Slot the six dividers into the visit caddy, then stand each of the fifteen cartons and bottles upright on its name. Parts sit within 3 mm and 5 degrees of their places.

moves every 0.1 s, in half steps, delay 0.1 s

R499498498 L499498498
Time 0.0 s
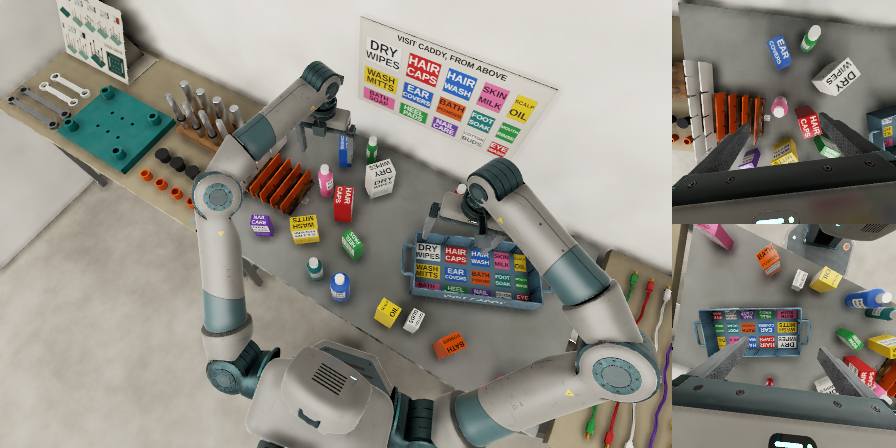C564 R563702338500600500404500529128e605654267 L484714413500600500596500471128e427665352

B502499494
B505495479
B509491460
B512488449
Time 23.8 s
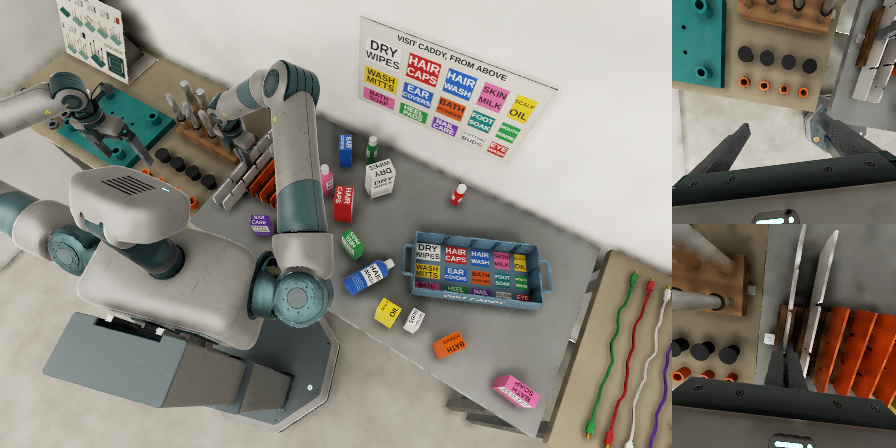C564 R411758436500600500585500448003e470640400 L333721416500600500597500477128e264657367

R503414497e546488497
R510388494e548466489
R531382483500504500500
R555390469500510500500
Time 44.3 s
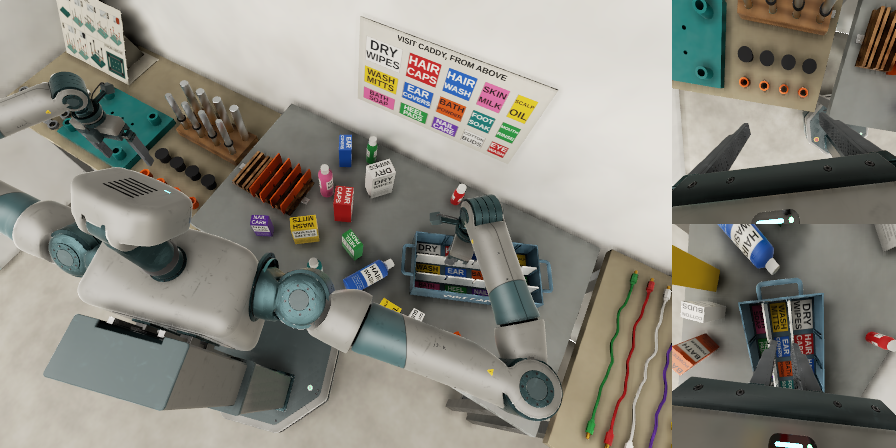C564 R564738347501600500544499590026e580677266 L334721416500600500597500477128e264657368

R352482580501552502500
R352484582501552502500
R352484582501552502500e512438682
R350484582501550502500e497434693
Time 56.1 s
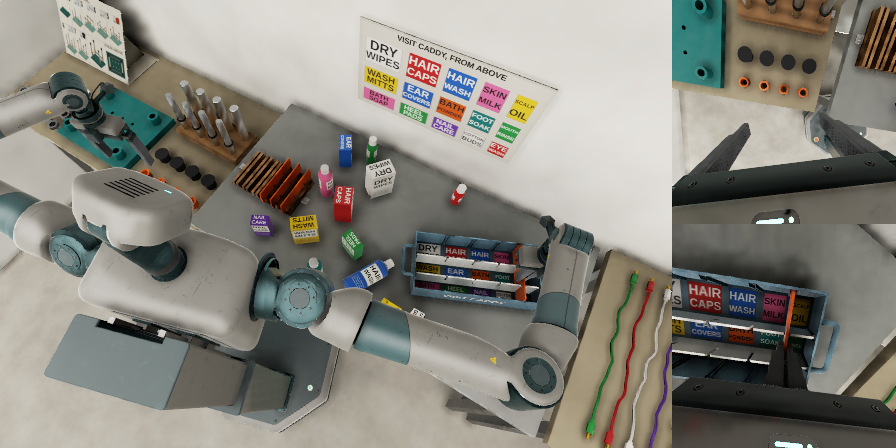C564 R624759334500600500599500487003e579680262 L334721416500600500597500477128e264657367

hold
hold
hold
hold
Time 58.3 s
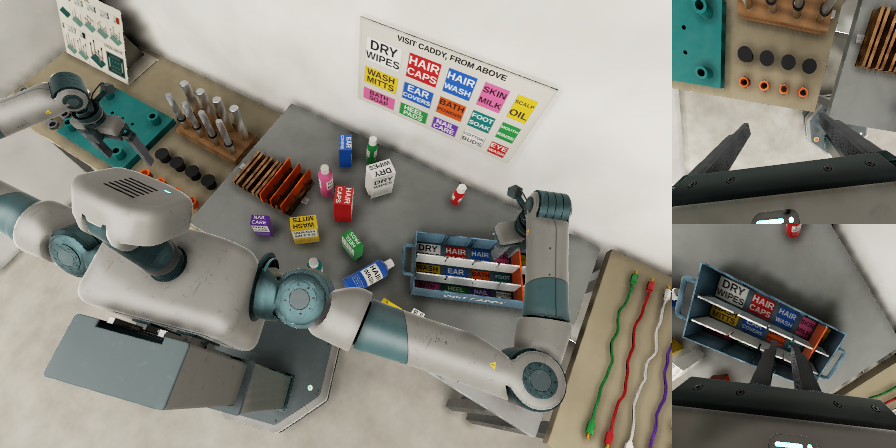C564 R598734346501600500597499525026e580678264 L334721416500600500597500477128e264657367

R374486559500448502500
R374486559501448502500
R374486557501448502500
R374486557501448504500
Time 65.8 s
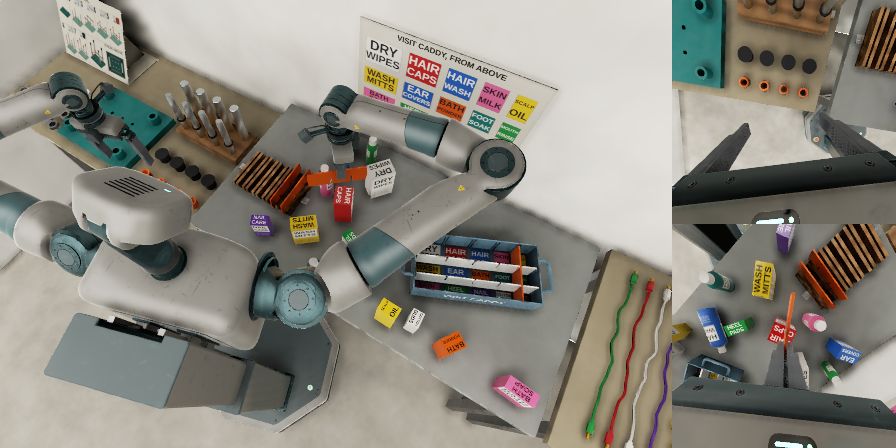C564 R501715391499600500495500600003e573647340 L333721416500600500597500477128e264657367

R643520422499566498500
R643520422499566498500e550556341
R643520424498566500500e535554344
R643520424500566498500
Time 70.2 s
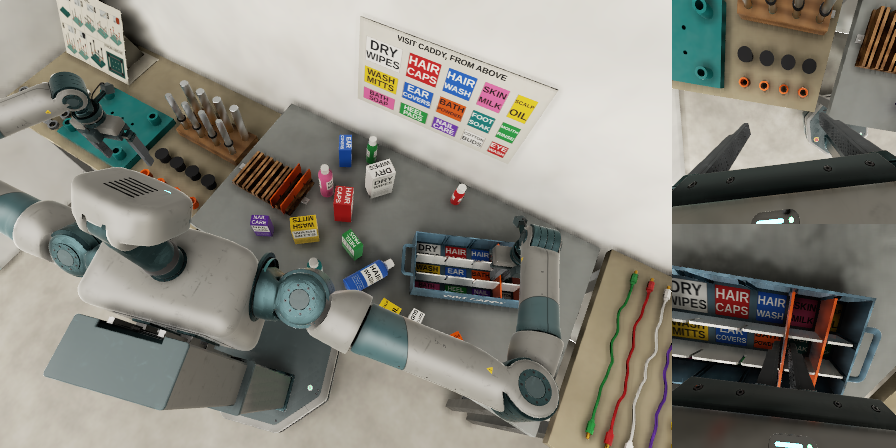C564 R609760335500600500599500487016e577682257 L334721416500600500597500477128e264657367

R498494500
R498474500e499506498
R498448500e499506498
R496410499e500502500
R491386502e501496502
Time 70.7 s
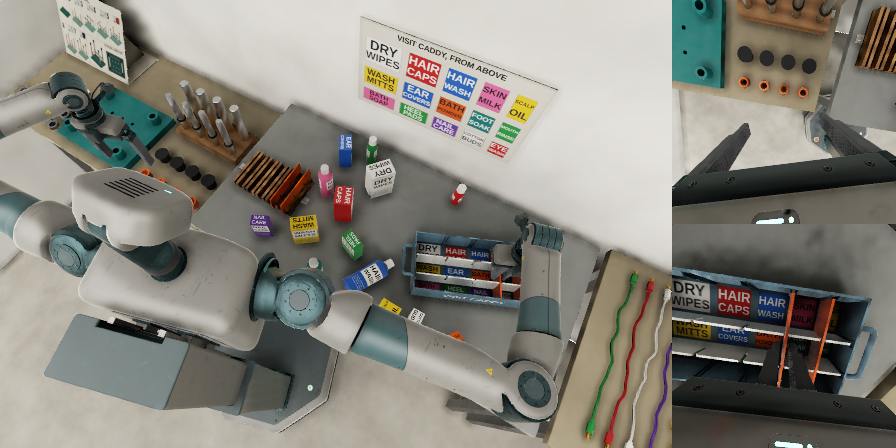C564 R609755336500600501599500487016e577683256 L334721416500600500597500477128e264657367

R468390513498502500500e505494512
R437412528498504500510e508490516
R400444545498508500500e512490528
R372468559500510500500
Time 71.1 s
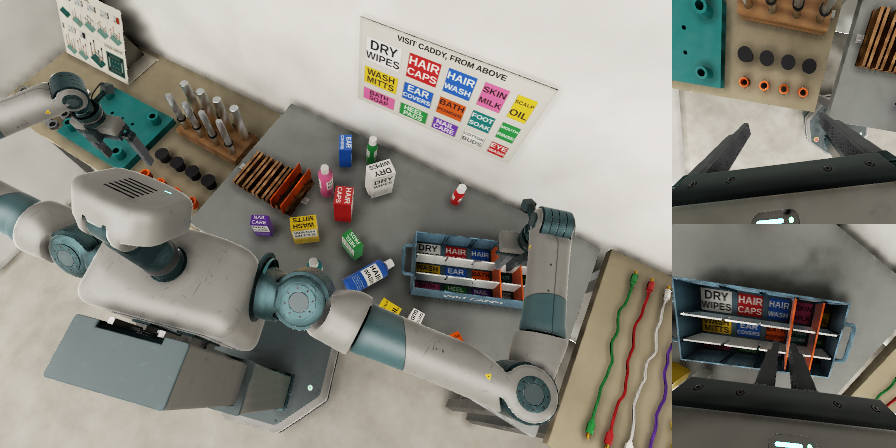C564 R602738339500600500599500486026e578682259 L334721416500600500597500477128e264657367

R353482566500510502500
R347486569500510502500
R346486571500512502500
R346486571501512502500
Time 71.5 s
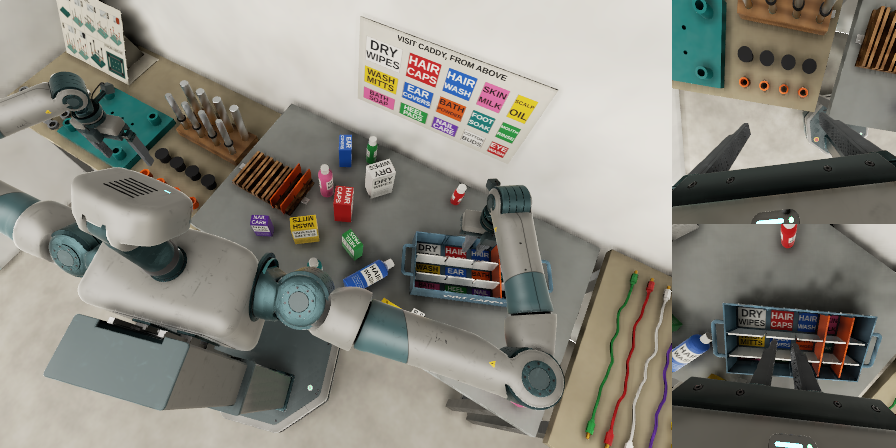C564 R578734350501600500598499480026e581677268 L334721416500600500597500477128e264657367

R344488570501512502500
R346488571501510502500
R344488570499510504500e514440642
R346486573499512504500
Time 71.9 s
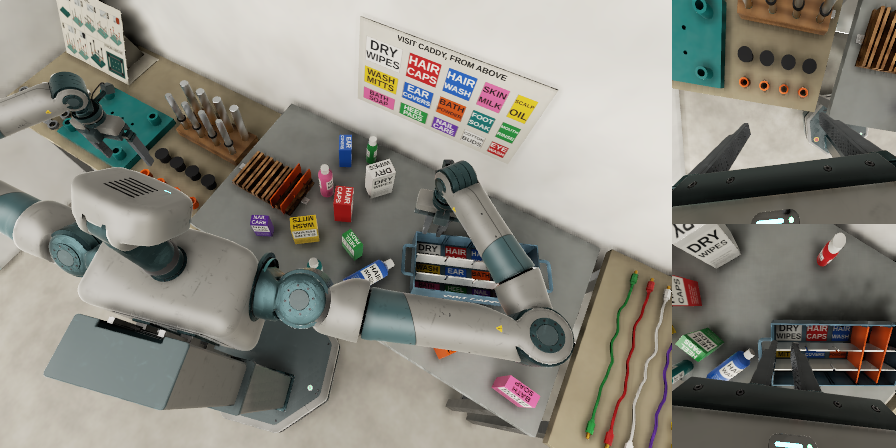C564 R551732363501600500596499473026e585669288 L334721416500600500597500477128e264657367

R346486571500512502500
R346486571501512502500
R344488570501510502500e463436682
R346488571501510502500e448440683
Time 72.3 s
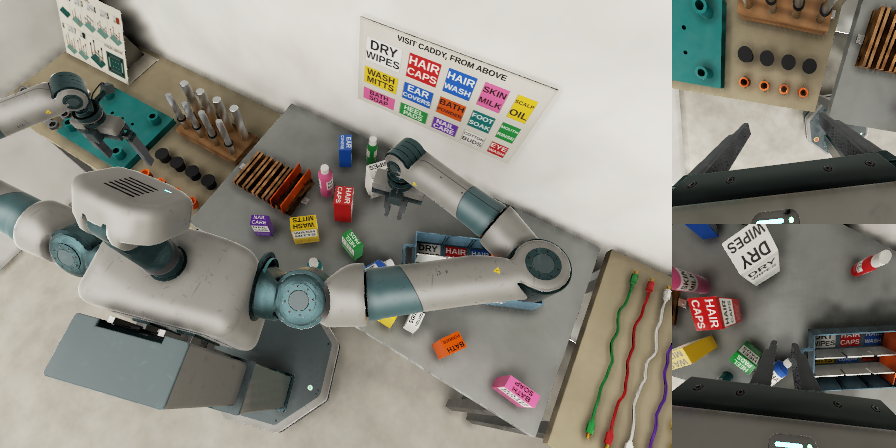C564 R525730375501600500594499466026e582657318 L333721416500600500597500477128e264657367

R344492570501512502500e431442683
R344496570501512502500e415458681
R344500572501512502500e403464674
R346504573501510502500e391474664
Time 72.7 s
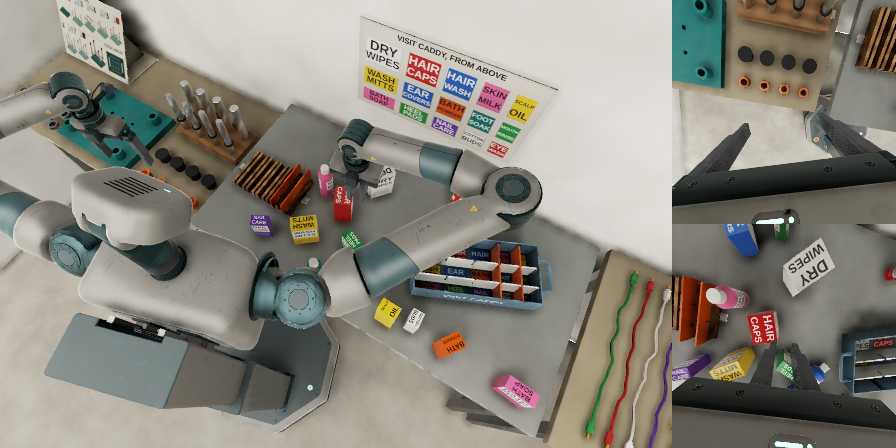C564 R498729388501600500592499460026e568648350 L333721416500600500597500477128e264657367

R348516571501510502500e381486654
R349530569501512502500e376498642
R351542568501512502500
R355550567501510502500
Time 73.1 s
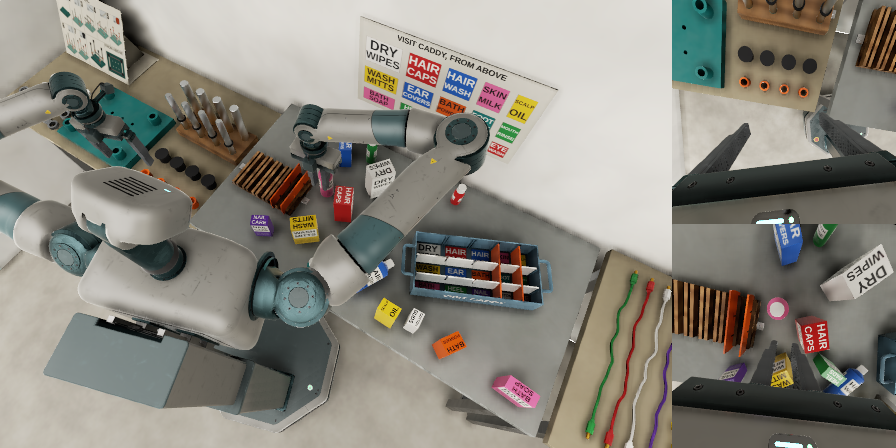C564 R472732400501600500589499454026e547646376 L333721416500600500597500477128e264657367

R371554561501508502500
R390554551501508502500
R423548536
R455542524501504502500
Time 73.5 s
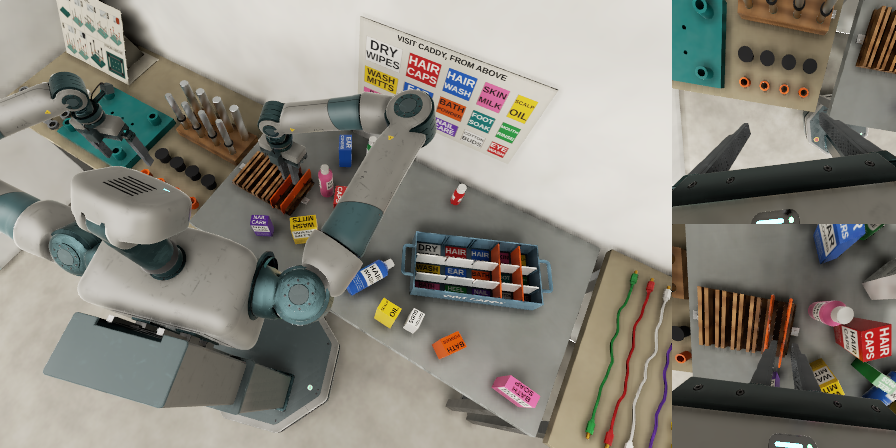C564 R450741410501600499586499449026e528652390 L333721416500600500597500477128e264657367

R479530511
R491520504e490510508
R496510501
hold
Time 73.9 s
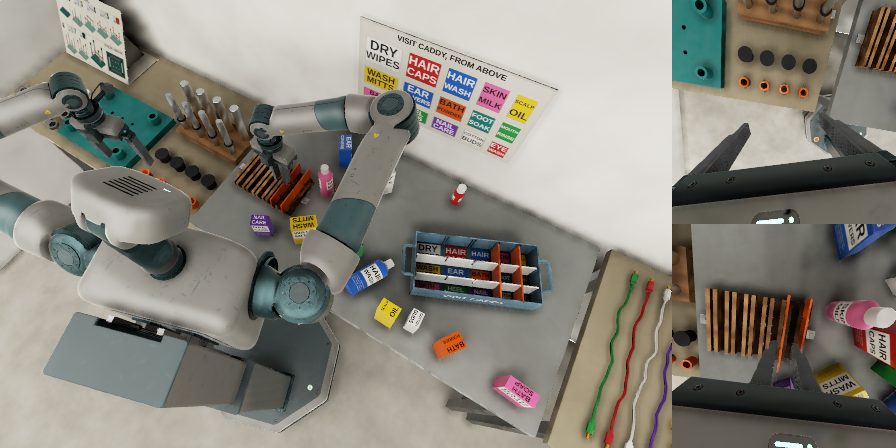C564 R446746412500600499586499448026e525655393 L333721416500600500597500477128e264657367

hold
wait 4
R503498497
hold
hold
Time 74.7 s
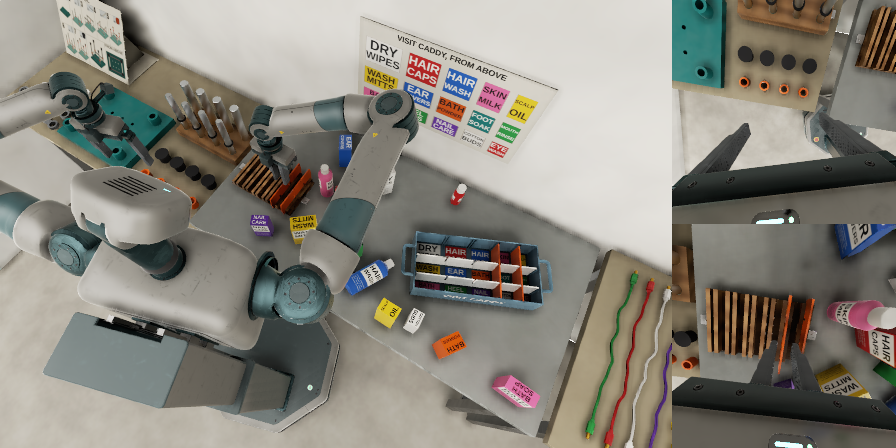C564 R446747412500600500586500448026e525655393 L333721416500600500597500477128e264657367

R503500497
hold
hold
R501514496
R499532496
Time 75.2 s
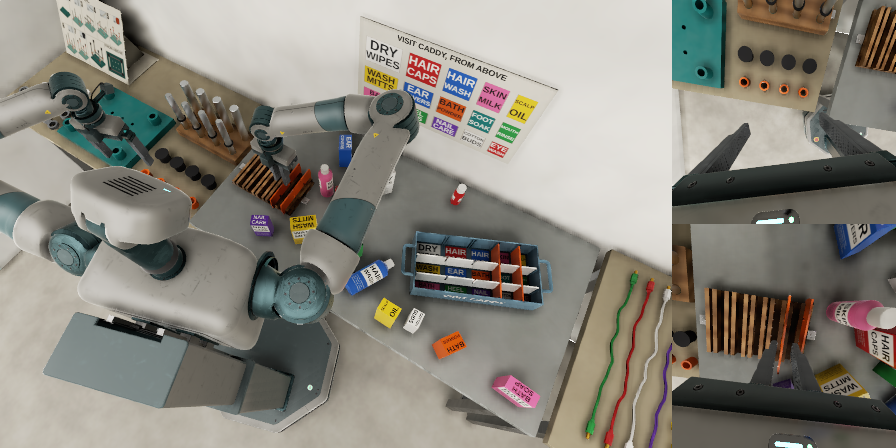C564 R446747412500600500586500448026e525655392 L333721416500600500597500477128e264657367

R499554496
R499562498
R501554496
R500534498
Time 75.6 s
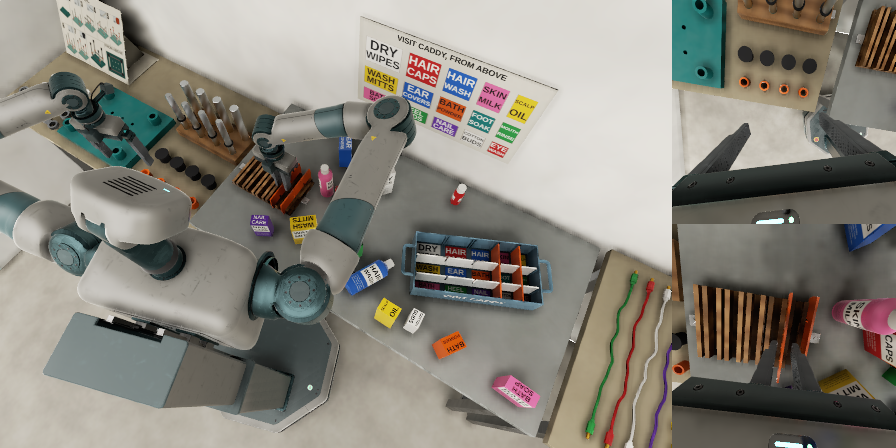C564 R446757412500600499586499448026e524662394 L333721416500600500597500477128e264657367

R500516498
hold
hold
hold
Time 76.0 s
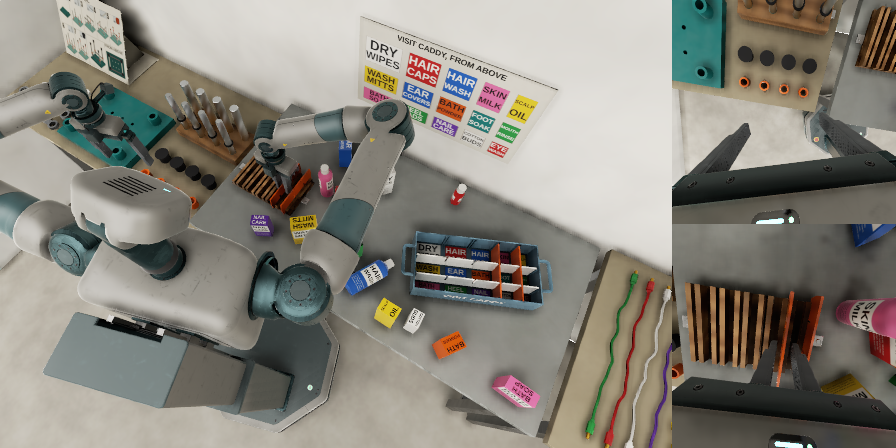C564 R446759412500600500586500448026e524664394 L333721416500600500597500477128e264657367

R503498497502500500474
hold
hold
R503498497
R503486497
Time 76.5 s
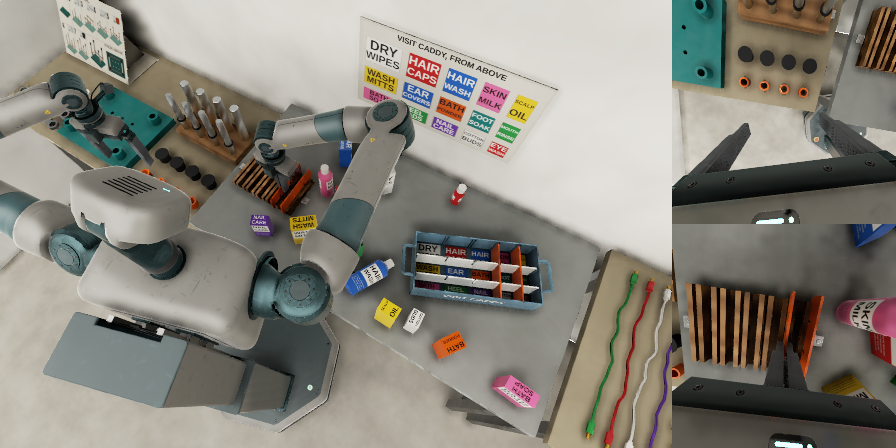C564 R446759412500600501586500448003e524664394 L333721416500600500597500477128e264657367

R503464497
R505432497
R505400497e507434487
R515382489e518422478
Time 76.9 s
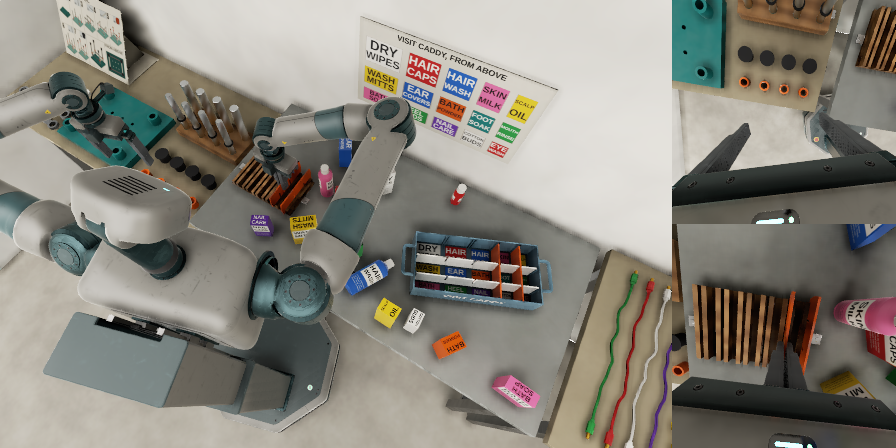C564 R446752412500600501586500448003e525657393 L333721416500600500597500477128e264657367

R532376481500498500500e533420465
R555382470498496500500e556430450
R574392461498494501500e569438437
R586400453498494500500
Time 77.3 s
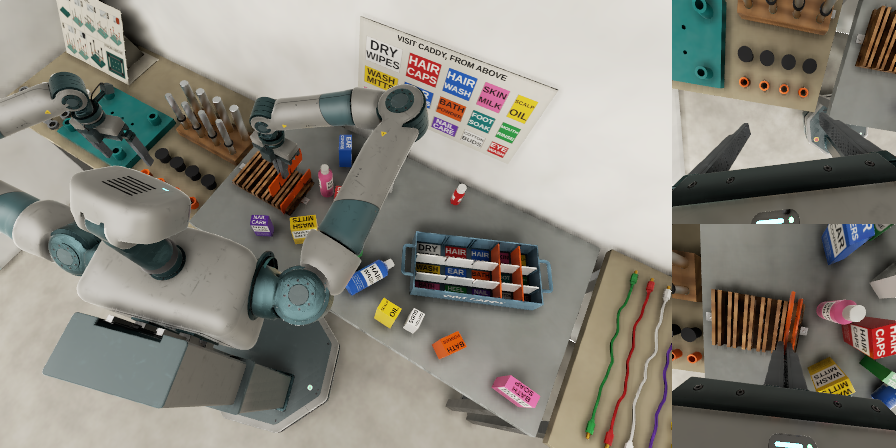C564 R452732409500600501586500450003e534644385 L333721416500600500597500477128e264657367

R591406451500492500500
R598422448500492500500
R605444444498492500500
R614472440498492500500
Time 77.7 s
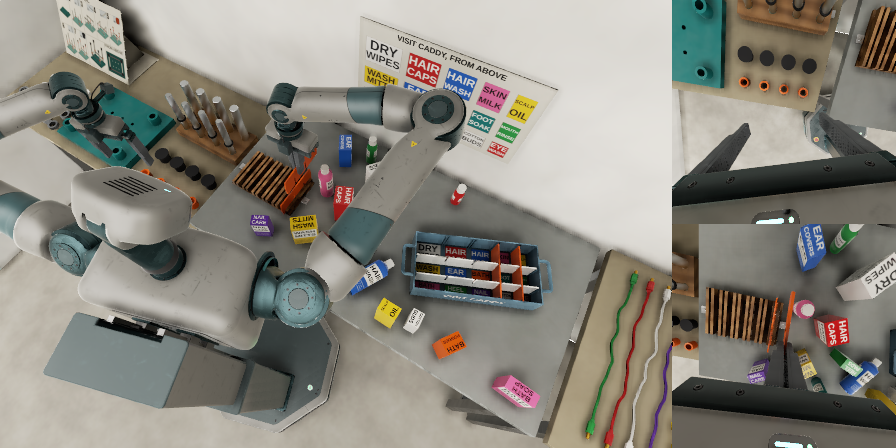C564 R468716401499600501589501454003e550638369 L333721416500600500597500477128e264657367

R621494438499490498500
R621508436500490498500e594532389
R622516434499490498500e589536382
R619520435498490500500e583542374
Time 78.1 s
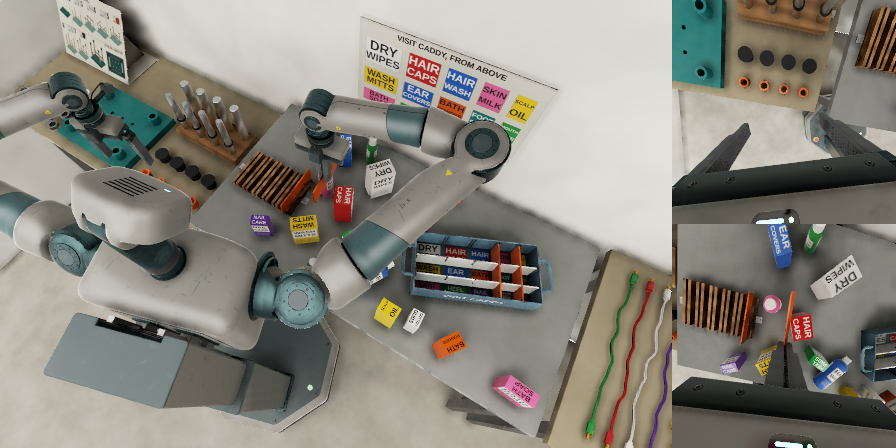C564 R488715390500600501591501459003e567642350 L333721416500600500597500477128e264657367

R621522436498490500500e574548370
R621522436500490500500
R621520436500490498500
R619520435500490498500
